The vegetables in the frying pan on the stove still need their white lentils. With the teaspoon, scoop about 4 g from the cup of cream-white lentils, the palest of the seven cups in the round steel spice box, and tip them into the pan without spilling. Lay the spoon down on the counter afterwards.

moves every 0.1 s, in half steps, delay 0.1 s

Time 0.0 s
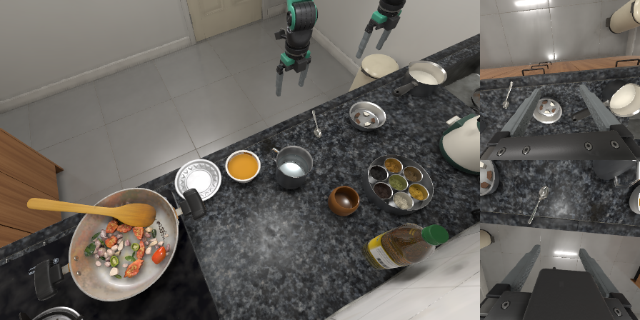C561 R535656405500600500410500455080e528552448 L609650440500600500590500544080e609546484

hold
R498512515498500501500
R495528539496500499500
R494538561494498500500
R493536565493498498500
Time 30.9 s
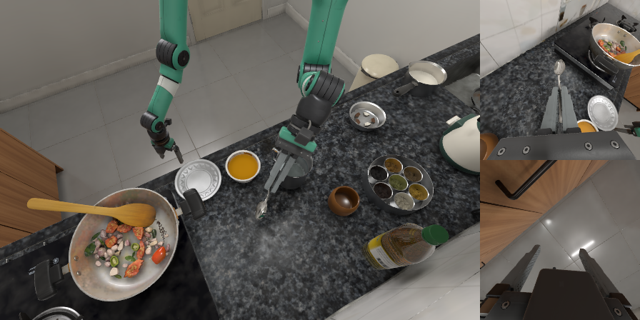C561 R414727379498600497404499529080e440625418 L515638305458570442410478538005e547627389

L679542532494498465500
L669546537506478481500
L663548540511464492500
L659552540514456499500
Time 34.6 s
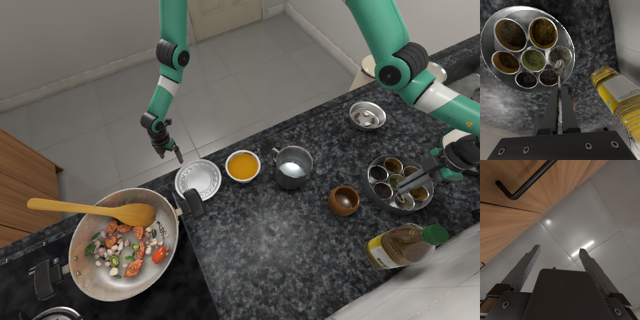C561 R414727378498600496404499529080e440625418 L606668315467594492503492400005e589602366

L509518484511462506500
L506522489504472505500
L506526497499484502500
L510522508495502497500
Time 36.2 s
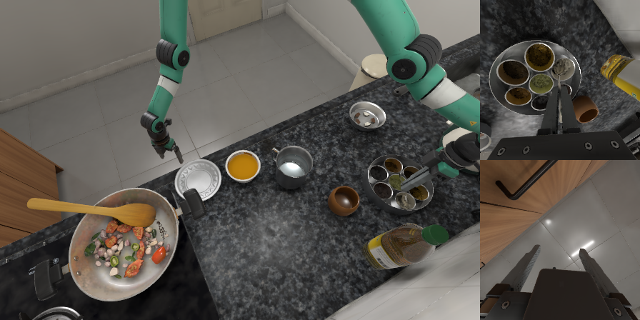C561 R414727378498600497404499529080e440625418 L614676320468594489459475412005e594599367

L513512514475558491500
L516510509479556493500
L518510505480552491500
L509510505482536488500
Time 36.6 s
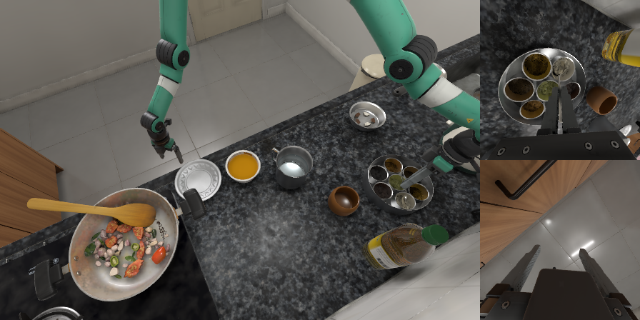C561 R414727379498600497404499529080e440625418 L616677322468594486430467436005e594601370

L501510507481518480500
L491510509482502479500
L488512509477496476500
L486514508472496473500
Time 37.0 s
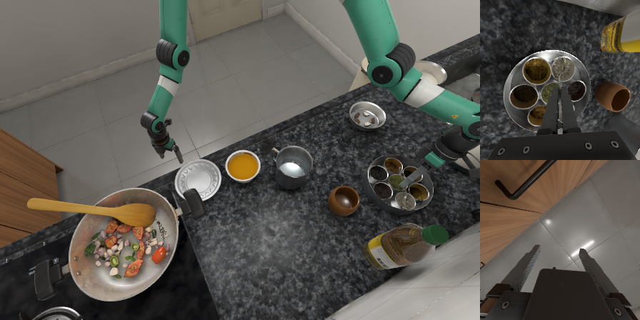C561 R413727379498600497404499529080e440625418 L616679323477595479420470448005e589609375

L485518510467500466500
L485516510463510459500
L492512507469518458500
L500504504477524462500
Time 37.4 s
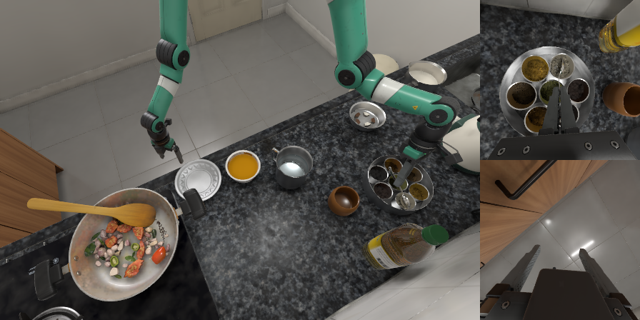C561 R413727379498600497404499529080e440625418 L614682325497592461413478455002e575623389

L505500503484528466500
L510498503486530467500
L509498505487528465500
L502494508485520464500
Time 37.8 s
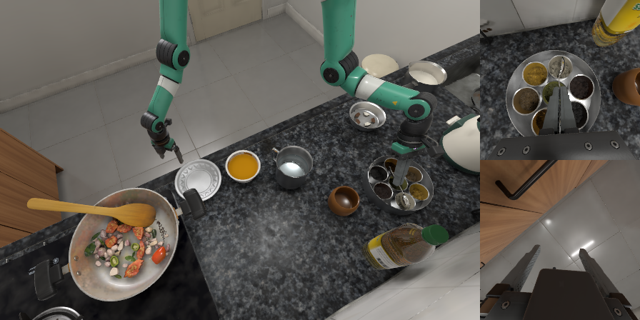C561 R414727379498600497404499529080e440625418 L615682325508587451404494472002e567627396

L497490510483516461500
L496486511480514457500
L500482509473520462500
L510474503461526472500
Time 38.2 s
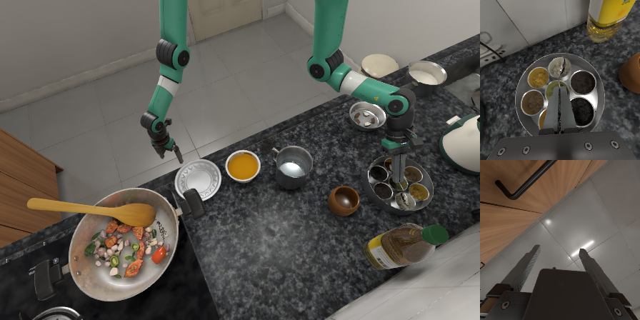C561 R413727379498600497404499529080e440625418 L615680327522578441403515482002e559629404

L513474501464524482500
L513482501475516491500
hold
hold
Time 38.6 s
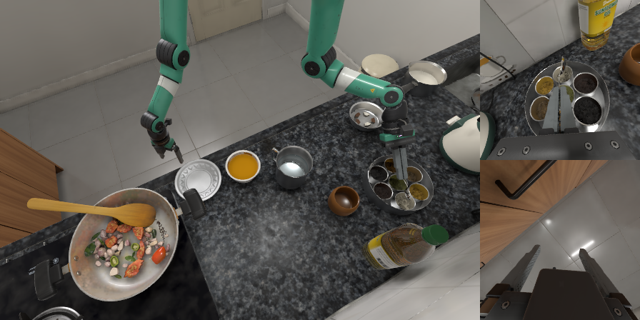C561 R414727379498600497404499529080e440625418 L616677327521563425403522491002e554630409

hold
L495500502
L473496512504506497500
L445492529505512496500
L414486544508518493500
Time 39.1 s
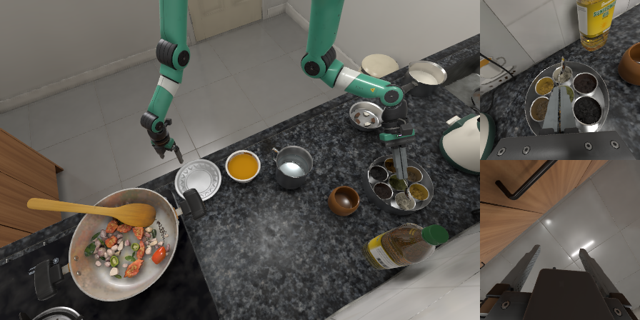C561 R414727379498600497404499529080e440625418 L615676328521563425403523492002e554630409

L394484556509522491500
L383484559512526491500
L379488561512528491500
L379496559512528491500
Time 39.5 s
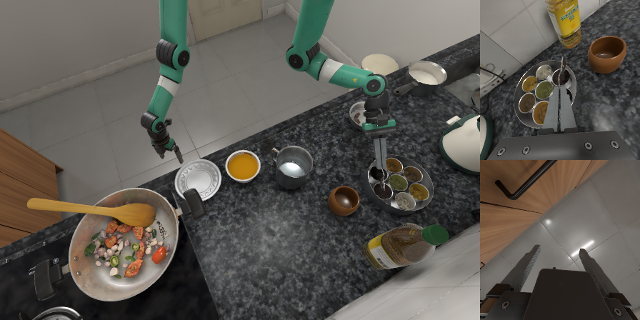C561 R414727379498600497404499529080e440625418 L599674336515566427404528505002e541629418

L380510557512528491500
L391538552511526492500
L407564545508522493500
L441576529506514497500
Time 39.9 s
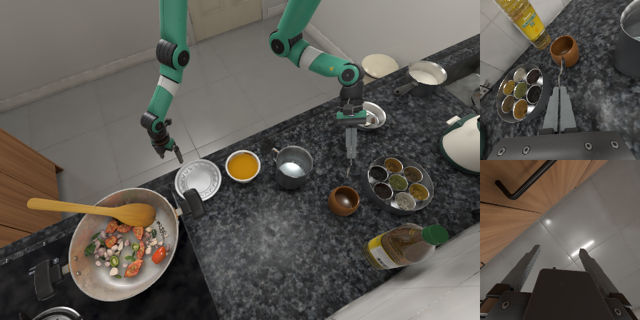C561 R413727379498600497404499529080e440625418 L578675346508571430408533523002e529624431

L469572515
L491554504
L499538502
L499522502
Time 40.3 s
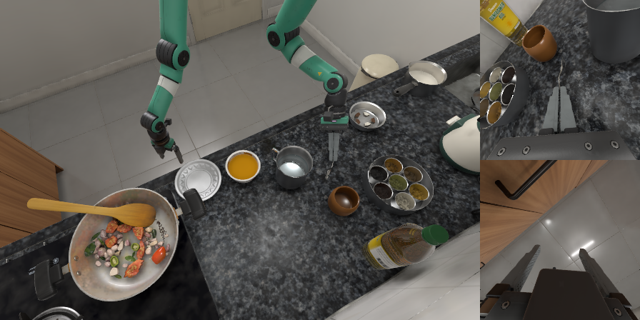C561 R414727379498600497404499529080e440625418 L571687350505573432410533529002e529623435

L502514501500500500512
L500508500
hold
hold
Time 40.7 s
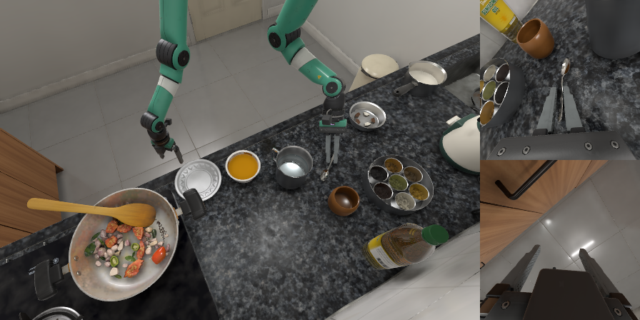C561 R414727379498600497404499529080e440625418 L571691350505573432410533529014e529623434

hold
L497502501502506508500
L495502502503512520508
L494502503504518530500
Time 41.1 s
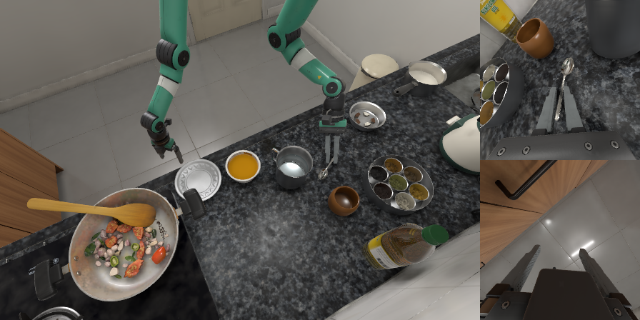C561 R414727379498600497404499529080e440625418 L570691350503573432410532530014e529624433

L491502504505520532500
L491502504504522534500
L491504504504522534500
L494502503504518530500
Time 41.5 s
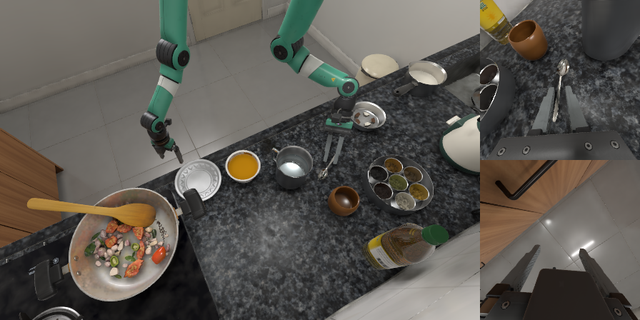C561 R414727379498600497404499529080e440625418 L569691351483573434410515541022e532627423

L495502504505514523500
hold
hold
hold
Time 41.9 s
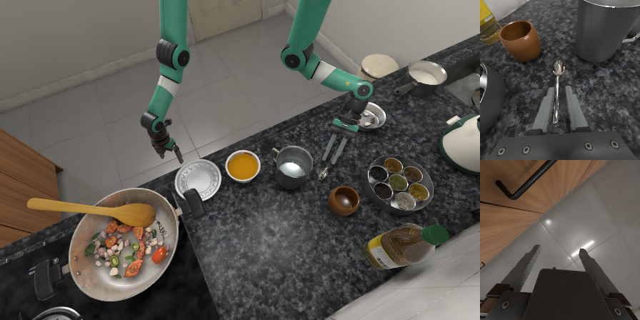C561 R414727379498600497404499529080e440625418 L568692352466571438413501549022e539629417

hold
hold
hold
L503500499500512500500
L505502496500522500500
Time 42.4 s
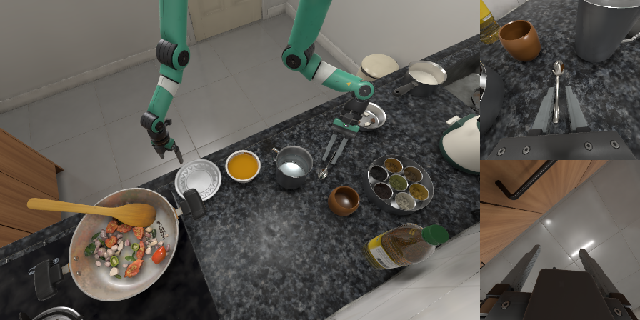C561 R414727379498600497404499529080e440625418 L568692352465571439413500549022e540629417

L507502495500520500500
L505502496500512500500
hold
hold
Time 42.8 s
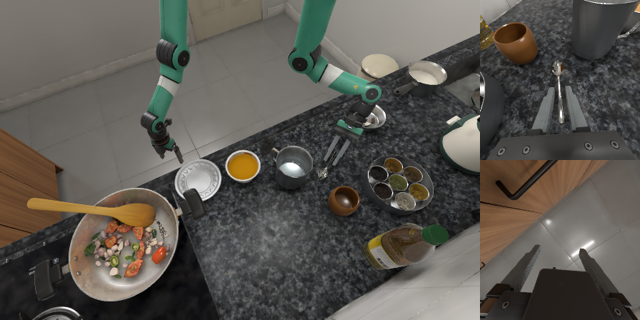C561 R414727379498600497404499529080e440625418 L569692351459571442419500558022e545630415

hold
L500500500500500500478
hold
hold
hold
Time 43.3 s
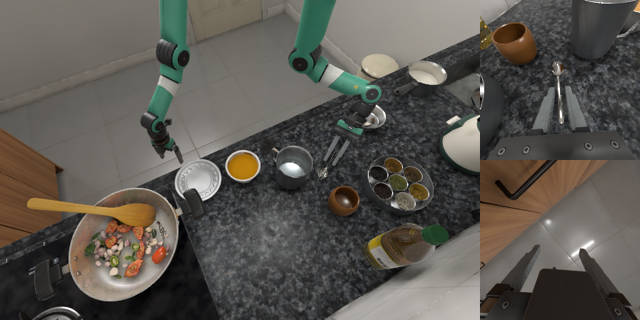C561 R414727379498600497404499529080e440625418 L569692351459571443419500558013e545630414

hold
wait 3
L500470500
L503436499500498500500
L513402493502492501500
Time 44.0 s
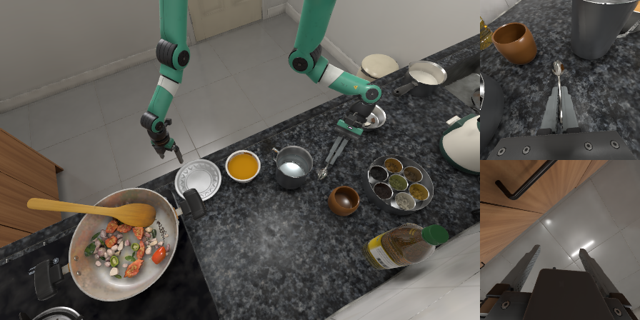C561 R414727379498600497404499529080e440625418 L569691351459571443419500558005e545630415

L525392484505482503500
L547408469510468503500
L564434455513456505500
L576464446515448506500
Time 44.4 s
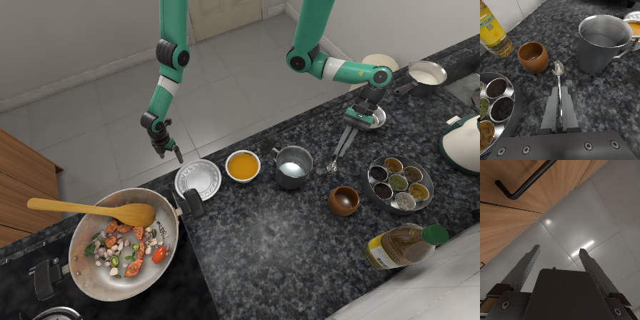C561 R414727379498600497404499529080e440625418 L573674349464573441414498550005e544630415

L579480441518444505500
L579490439518442505500
L578494438519442503500
L579496436517444502500
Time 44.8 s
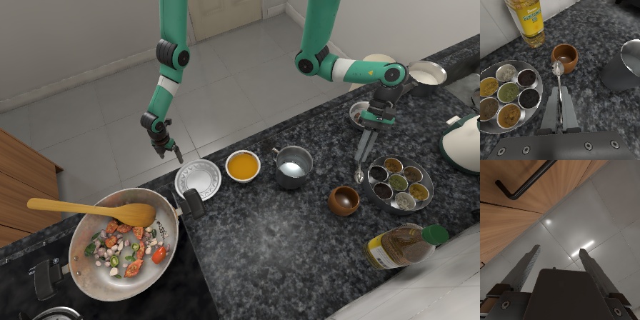C561 R414727379498600497404499529080e440625418 L586669339481578441402491520005e551630411

L575496434517446502500
L567496441514452503500
L554496452512460502500
L535498469509474500500
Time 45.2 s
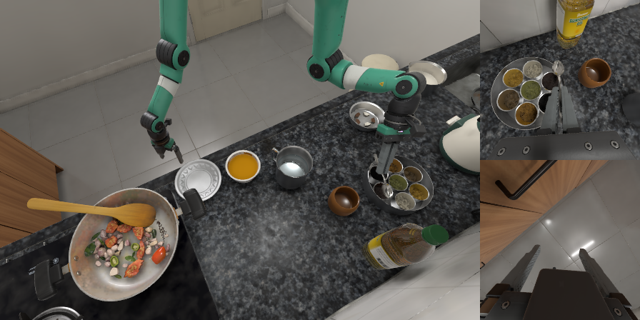C561 R414727379498600496404499529080e440625418 L599669328498584446402488486005e559629403

L521500482504484500500
L510500490
L505500496500496500500
hold
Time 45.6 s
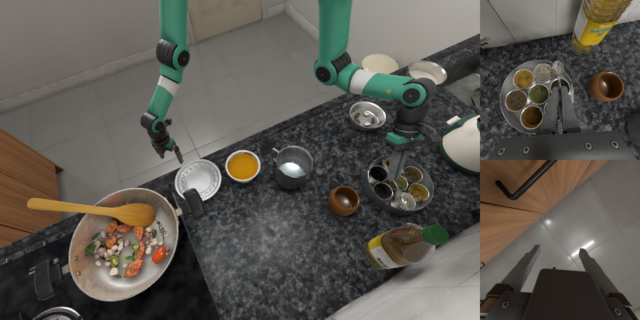C561 R414727379498600497404499529080e440625418 L604669324504586449404488474005e563628399

L500500500
hold
hold
L503500499513484518500
L503500499524470539500
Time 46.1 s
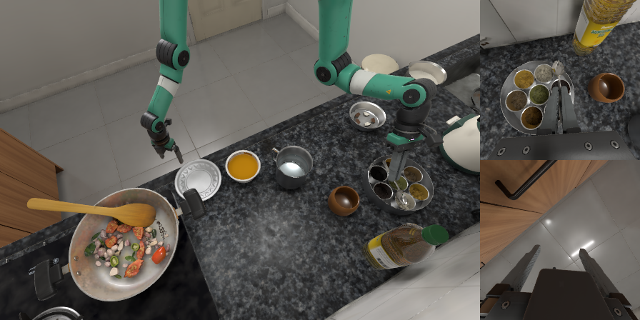C561 R414727379498600497404499529080e440625418 L604669323504586449404489473005e563628398

L506500497533458548500
L508500498536458547500
L511504497537460541500
L515504494538462539500
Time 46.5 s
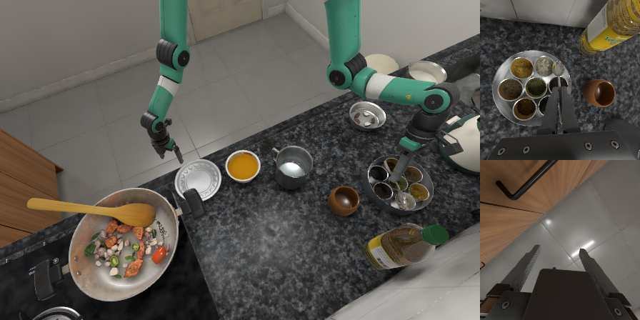C561 R414727379498600496404499529080e440625418 L605669323492593463417473451005e571624389

L518506492536462538500
L521508491533464539500
L516510491528468536500
L515512490522472535500
